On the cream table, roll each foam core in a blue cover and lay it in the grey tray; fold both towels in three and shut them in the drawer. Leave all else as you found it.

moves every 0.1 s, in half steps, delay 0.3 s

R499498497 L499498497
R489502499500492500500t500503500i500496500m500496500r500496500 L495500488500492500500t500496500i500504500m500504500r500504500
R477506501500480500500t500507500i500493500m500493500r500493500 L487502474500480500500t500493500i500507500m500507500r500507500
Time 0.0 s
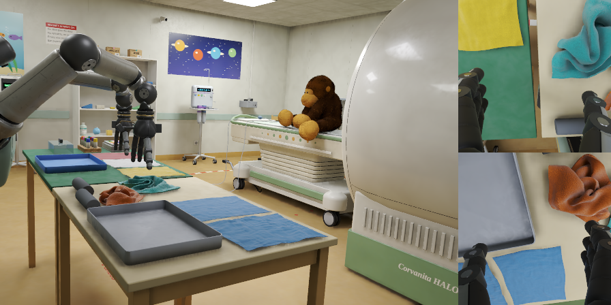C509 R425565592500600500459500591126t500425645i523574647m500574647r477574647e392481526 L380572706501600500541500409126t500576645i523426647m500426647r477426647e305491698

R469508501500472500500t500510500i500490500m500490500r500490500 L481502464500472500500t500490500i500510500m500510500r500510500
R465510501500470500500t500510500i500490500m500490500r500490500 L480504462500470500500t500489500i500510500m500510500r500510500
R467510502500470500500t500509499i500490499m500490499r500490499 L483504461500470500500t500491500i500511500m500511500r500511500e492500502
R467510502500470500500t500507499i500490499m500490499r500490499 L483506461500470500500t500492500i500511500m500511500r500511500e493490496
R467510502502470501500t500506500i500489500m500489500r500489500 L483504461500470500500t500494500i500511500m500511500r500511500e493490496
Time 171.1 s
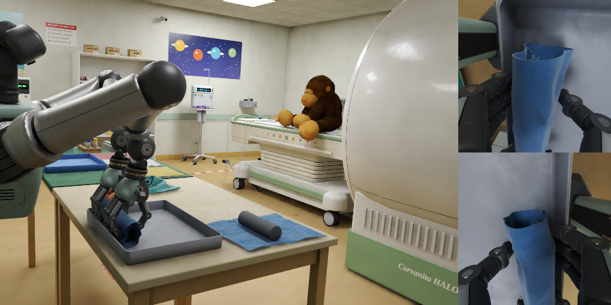C509 R427600516484599494416483448049t500464645i523524646m500531647r477531647e459500455 L408600548487598488584517551051t500539645i523474646m500471647r477471646e387500618

R500496500499500502500i500510499m500508499 L500496500499500502500i500489499m500489499r500491500
R499494502499500502500i500506499 L502496501i500496500m500493499r500496500
R501494503i500503499 L502494501i500499500m500498500r500499500
R502494501i500501500 L502492501499500502500m500501500r500501500
R502492501499500502500i500499500 L503492502i500501500m500502500
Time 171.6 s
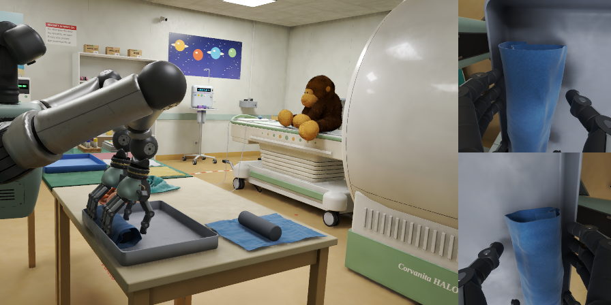C509 R428599517482598493416481449088t500447645i523551647m500553647r477552647e459500455 L409599548485598487584519551088t500553645i523447647m500447647r477447647e386500618

R502490501 L503492502m500502500
R503490502 L502490501
R503486502 L502486501
R502482501 L503482504
R503476504501500498500 L504476505
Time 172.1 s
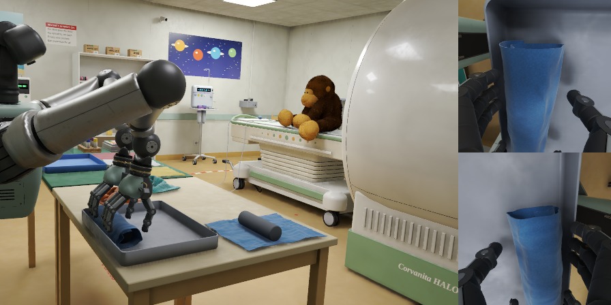C509 R429597517481598492417479449090t500446645i523554646m500553647r477553646e458500455 L410597548484598487583521551091t500554645i523447647m500446646r477447647e386499619

R504468505500500496500 L505468503502500497500
R506456506501500494500 L507456504505500496500
R509446505502500492500 L510446506506500494500
R514444508502500492500e477464492 L514444508506500494500
R518446512503500490500 L517446510506500494500e479462484
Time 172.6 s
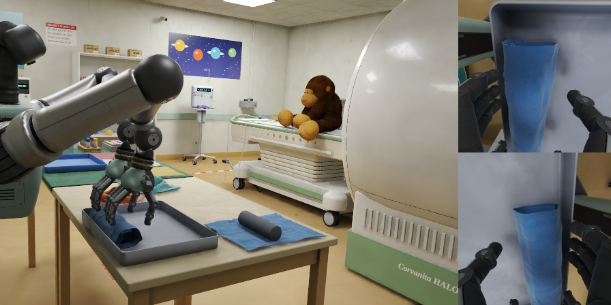C509 R431592518482598493416481449090t500446645i523554646m500553647r477553646e457497454 L412592549485598487584519551090t500555645i523447647m500446646r477447647e383496619

R529452518504500489500 L529454518509500491500
R538460526505500487500e478470506 L543460526511500488500
R552466534507500488500e471462516 L555466533510500487500
R563466542508500486500e474468522 L563468540510500487500
R549476532504500489500e485482519 L547478531508500490500
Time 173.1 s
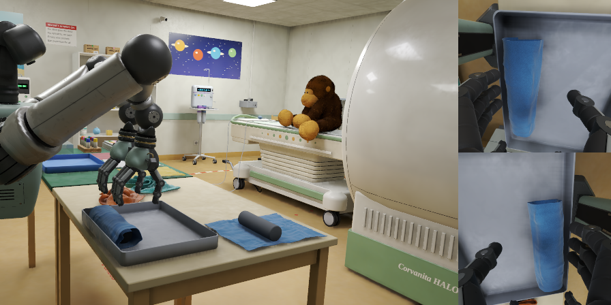C509 R436578522491599496415490448090t500446645i523554646m500553647r477553646e451487453 L417578553492599493585511552090t500555645i523447647m500446646r477447647e378487615

L518490512
L502496501
R497498498501500498500
R498498499
hold
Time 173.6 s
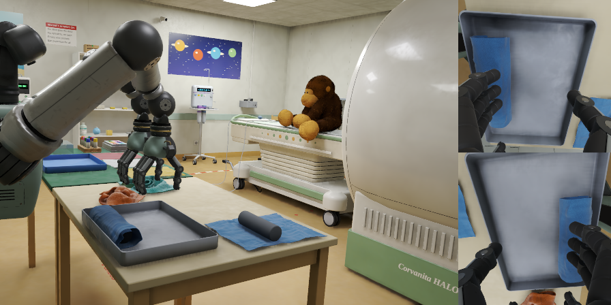C509 R448571529500600500415499448090t500445645i523554646m500553647r477553646e446481457 L430571560500600500585500552090t500555645i523447647m500447646r477447647e377482612

hold
R499502502 L499502502
hold
R499500502
hold
hold
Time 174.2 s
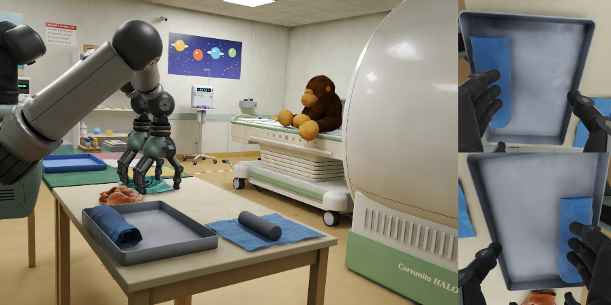C509 R448571529500600500415500448090t500445645i523554646m500553647r477553646e446481457 L430571560500600500585500552090t500555645i523447647m500447646r477447647e377482612

B501500500
L498500499 B507500497
B519499492
B532498487
B542498484
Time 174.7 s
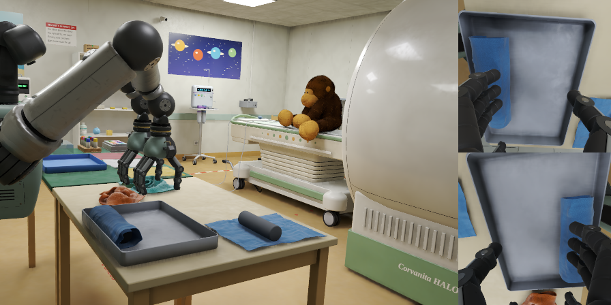C509 R449571530500600500415500448090t500445645i523554646m500553647r477553646e446481457 L430571560500600500585500552090t500555645i523447647m500447646r477447647e377482612

B547498482
B546497483
B541497485
B531498488
B518499492
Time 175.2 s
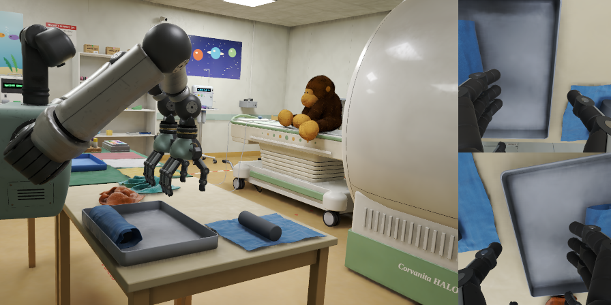C509 R470572531500600500412500453090t500445645i523553646m500553647r477553646e460481459 L452572563500600500588500548090t500555645i523447647m500447646r477447647e399483616

hold
hold
hold
hold
hold
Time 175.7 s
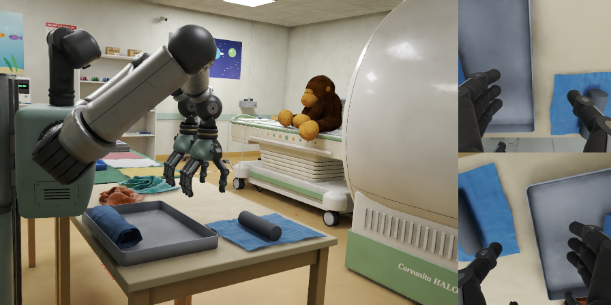C509 R481572531500600500410500456090t500445645i523554646m500553647r477553646e472481458 L465572563500600500589500545090t500555645i523447647m500447646r477447647e416482619

hold
hold
hold
hold
hold
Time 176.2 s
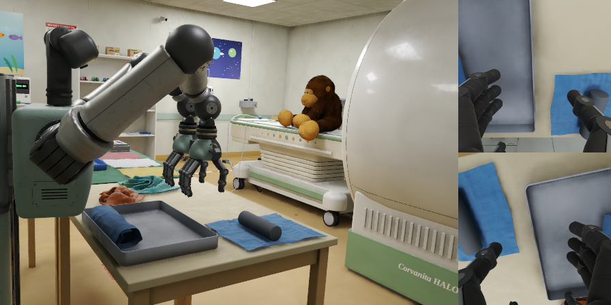C509 R481572531500600500410500456090t500445645i523554646m500553647r477553646e471481459 L465572563500600500589500545090t500555645i523447647m500447646r477447647e416483619

R530508487500498500500t500503500i500497500m500497500r500496500 L527508485500498500500t500498500i500503500m500504500r500502500
R560518474500496500500t500506500i500493500m500493500r500493500 L554518473500496500500t500494500i500506500m500507500r500505500
R571524471500496500500t500509500i500490500m500490500r500490500 L564522467500496500500t500491500i500509500m500510500r500509500
R568524472500496500500t500510500i500489500m500489500r500489500 L560522470500496500500t500490500i500511500m500511500r500511500
R559522476500494500500t500508500i500488500m500489500r500488500 L551522474500496500500t500492500i500511500m500511500r500511500
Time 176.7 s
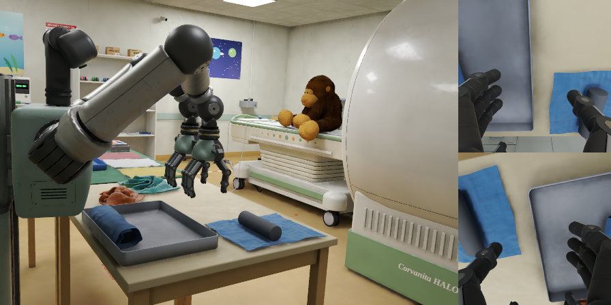C509 R485573529500600500411500455088t500446645i523552646m500552646r477551646e472482458 L468573561500600500589500546088t500554645i523448647m500448646r477448647e418483617

R550522480t500506500i500488500m500489500r500488500 L544520479501496498500t500494500i500512500m500512500r500511500
R545524484501496498500t500506500i500488500m500488500r500488500 L539522483501496498500t500494500i500512500m500512500r500511500
R538524489501496498500t500507500i500488500m500488500r500488500 L535524487500496500500t500493500i500512500m500512500r500512500
R530526496499496497500t500509500i500489500m500489500r500490500 L529524493498496499500t500491500i500512500m500511500r500512500
R522524501498496499500t500511500i500495500m500495500r500495500 L522524498499496497500t500489500i500505500m500505500r500506500
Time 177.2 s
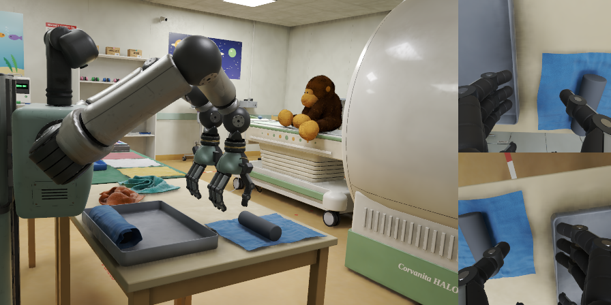C509 R502580522499600500413499451062t500457645i523536646m500536647r477535646e476487455 L483579554500600500587500549061t500543645i523464647m500464646r477463647e430487605

R514524503500496500500t500512500i500496500m500496500r500497500e509510517 L514526503t500488500i500505500m500504500r500505500
R510526506t500501500i500499500m500499500r500499500 L509526505t500498500i500501500m500501500r500502500
R508528507t500503499i500496500m500496500r500496500 L508526507t500497499i500504499m500504500r500505499
R508528507t500503500i500499500m500499500r500499500 L508528507t500498500i500501500m500501500r500502500
R508528507t500505500m500499500 L508530507t500495500r500501500
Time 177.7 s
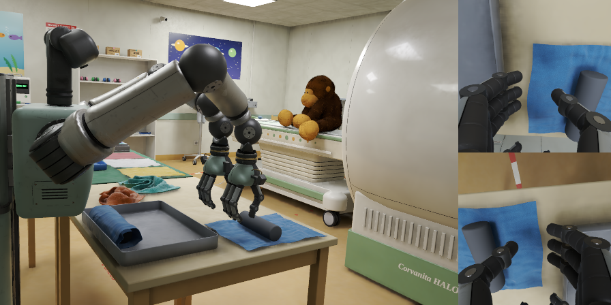C509 R509587522500600500415500448038t500470645i523524646m500525647r477524646e478490457 L490586553500600500586500552037t500531645i523476647m500476646r477475647e436492601

R506530506t500505500 L504530505e510516494
R501530503t500502499i500499500m500499500r500499500 L503530504t500499500e509514496
R499528502t500505498i500497499m500497499r500497499 L500528504t500497499i500502499m500502499r500502499
R498516503t500501500i500500501m500499500r500500501 L498518503t500499500i500501500m500500501r500499500
Ri500501500m500501500r500501500 Lt500498500m500501500r500501500
